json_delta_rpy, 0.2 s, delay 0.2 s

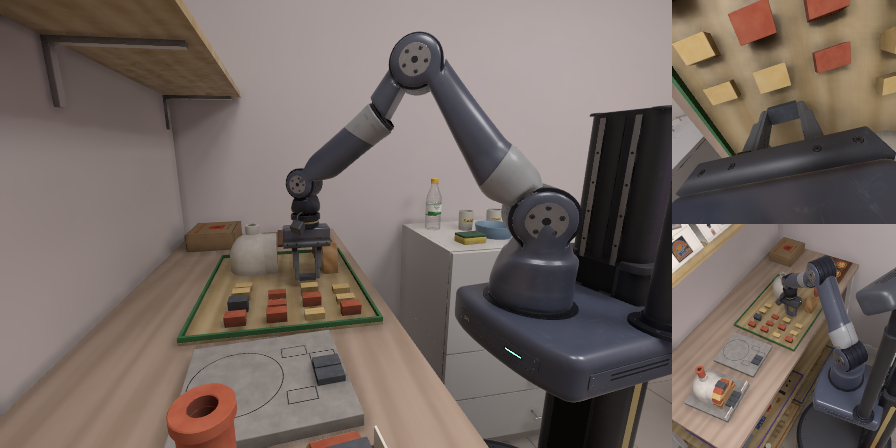R 452 -280 40, 0 0 -100, 99 -11 0, 39. Base. Camera 592 465 335, -27 -94 -22, -96 28 -1

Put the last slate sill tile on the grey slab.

{"arm": {"position": {"x": 5.5, "y": 43.4, "z": 4.6}, "rotation": {"roll": -0.2, "pitch": 0.0, "yaw": 0.7}, "grip": 0.31}}
